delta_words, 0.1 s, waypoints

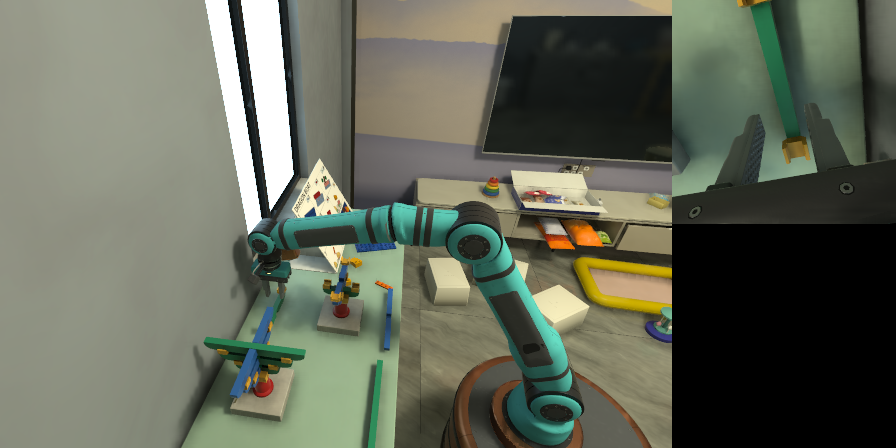R -207 826 832, 0 100 0, -98 0 20, 36. Camera 1639, -1 56 83, 100 2 0

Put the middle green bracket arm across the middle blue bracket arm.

R right 1 down 15 tipaway 0
